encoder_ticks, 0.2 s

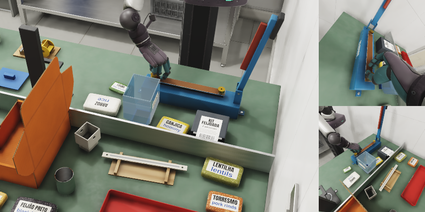R joints 60 61 39 78 7 51 -97, 550 -210 928, 0 3 -100, 57 82 3, 15, tips 23 39 121, 23 69 125, 6 69 125, -10 40 65, -21 39 60. Torso joints 742. Base. Camera 1843 -241 2055, -70 2 -71, 0 100 4
2727,2737,2490,2939,2128,2624,948,15,23,39,121,23,69,125,6,69,125,-10,40,65,-21,39,60,742,0,0,2048

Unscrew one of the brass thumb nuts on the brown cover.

2732,2743,2484,2928,2126,2615,946,56,-3,-2,121,23,69,125,6,69,125,-10,40,66,-21,40,59,741,0,0,2048
